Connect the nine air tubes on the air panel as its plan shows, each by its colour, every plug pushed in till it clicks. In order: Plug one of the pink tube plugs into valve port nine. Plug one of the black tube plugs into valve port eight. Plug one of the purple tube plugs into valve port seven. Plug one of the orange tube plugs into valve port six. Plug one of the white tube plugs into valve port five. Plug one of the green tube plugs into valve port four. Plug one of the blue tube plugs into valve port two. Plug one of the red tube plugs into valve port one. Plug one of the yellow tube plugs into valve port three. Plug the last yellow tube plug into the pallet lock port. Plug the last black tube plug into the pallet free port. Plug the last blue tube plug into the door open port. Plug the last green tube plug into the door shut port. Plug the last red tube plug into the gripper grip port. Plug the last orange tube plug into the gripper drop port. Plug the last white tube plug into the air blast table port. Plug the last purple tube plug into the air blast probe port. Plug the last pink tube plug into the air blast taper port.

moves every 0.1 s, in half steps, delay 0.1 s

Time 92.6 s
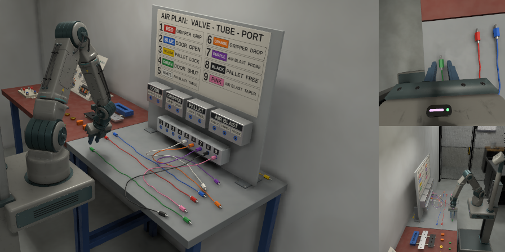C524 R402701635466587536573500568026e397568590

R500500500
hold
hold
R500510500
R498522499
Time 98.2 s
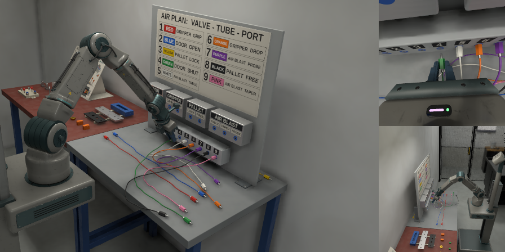C524 R497692638537587534568500426015e417578594

hold
R499500502
R502498505
R506498506
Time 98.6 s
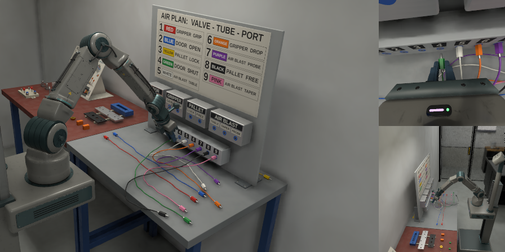C524 R497692638537587534568500426015e417578594

R510498508
R510500508
R508500507
R508500507
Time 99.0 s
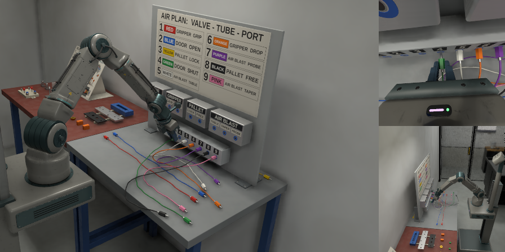C524 R499691639537587534568500426015e417579596

R508498507
R508498507
R510500508
R512500508
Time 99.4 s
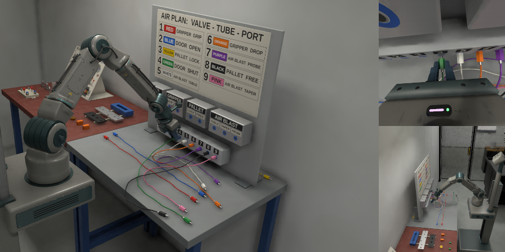C524 R500691641536587534568500427015e417580597

R513500511
R511498510
R513500511
R516500514
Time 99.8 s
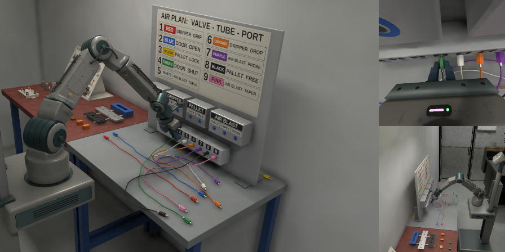C524 R501691642536587533568500427015e417582598

R518500515
R516500514
hold
hold
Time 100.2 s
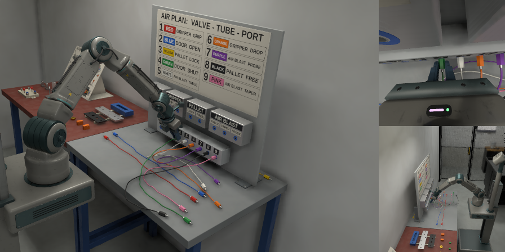C524 R502691642536587533568500427015e418583599

R505500504
R499500497e496492494
R497500497e495494496
Re497498501
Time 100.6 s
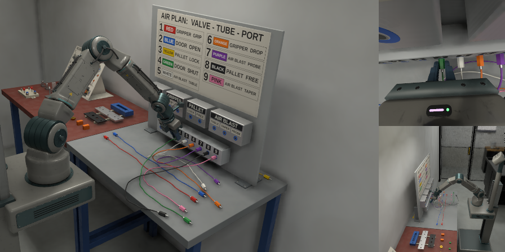C524 R502691642537587534568500427015e417582598

hold
hold
hold
R499498497499500502511
hold
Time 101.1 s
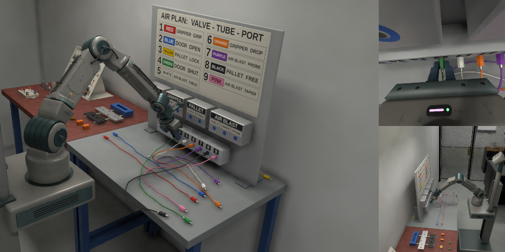C524 R502692642537587534568500427015e417582599

hold
hold
hold
R501500498
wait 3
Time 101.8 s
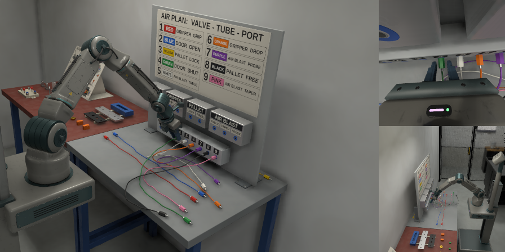C524 R501691642536587534568500427026e417582599

R490486492
R478472484
R453454482501492498500
R432450487500482500500
R423460507500472500500
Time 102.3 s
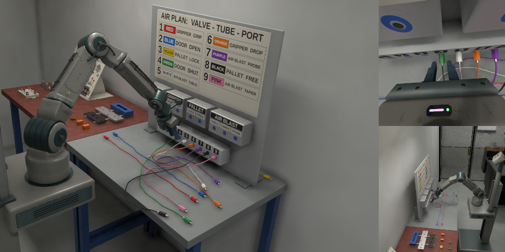C524 R497686639536587534569500428026e414577595

R426480523500464500500
R430498537500458500500
R434504538499458502500
R436504539499458502500e495498496
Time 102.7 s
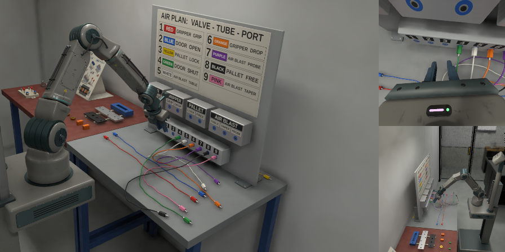C524 R482681643527587542584500446026e410569587

R435504541500458500500e493502502
R435504541500458500500
R435504541500460500500
R436504539499460502500
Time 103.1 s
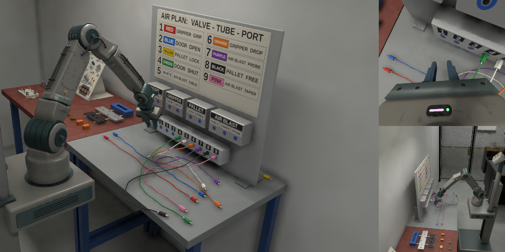C524 R469682652514587548596500472026e409569587

R436506539500458500500
R436506537502458501500
R436506537502458501500
R436506537499460502500
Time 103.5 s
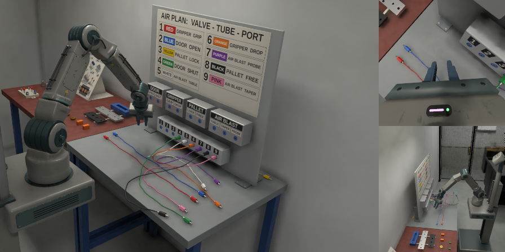C524 R456683660500587550600500501026e409570588

R434508538500458500500e492516523
R436512537500458500500
R437516535500458500500
R439518534499460502500
